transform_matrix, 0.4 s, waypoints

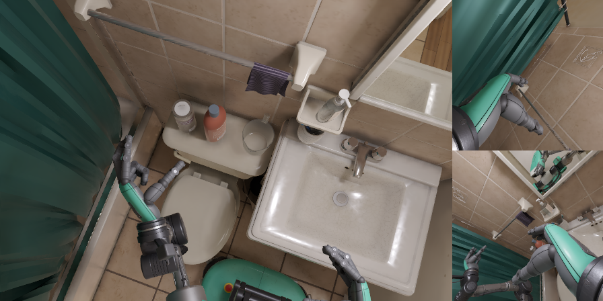R 293 25 1381, 13 99 -10, 98 -14 -14, 96, tips 15 -12 123, 21 106 124, 4 106 125, -13 107 122, -28 104 102. L 410 430 1445, 100 -3 -7, -5 -94 -33, 96, tips 15 12 123, 23 -106 124, 6 -106 125, -10 -40 66, -21 -39 60. Camera 301 235 2189, 22 7 -97, 33 -94 0
right matrix: 0.157 0.979 0.128 0.293 0.084 -0.143 0.986 0.025 0.984 -0.144 -0.105 1.381; gripper: 0.096; thumb: 0.015 -0.012 0.123; index: 0.021 0.106 0.124; middle: 0.004 0.106 0.125; ring: -0.013 0.107 0.122; little: -0.028 0.104 0.102
left matrix: 0.055 -0.054 0.997 0.410 -0.335 -0.942 -0.032 0.430 0.941 -0.333 -0.069 1.445; gripper: 0.096; thumb: 0.015 0.012 0.123; index: 0.023 -0.106 0.124; middle: 0.006 -0.106 0.125; ring: -0.010 -0.040 0.066; little: -0.021 -0.039 0.060

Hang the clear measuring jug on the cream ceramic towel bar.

right matrix: 0.157 0.979 0.127 0.292 0.084 -0.141 0.986 0.025 0.984 -0.144 -0.104 1.344
left matrix: 0.055 -0.054 0.997 0.410 -0.335 -0.941 -0.032 0.430 0.940 -0.333 -0.070 1.407; middle: 0.005 -0.106 0.125
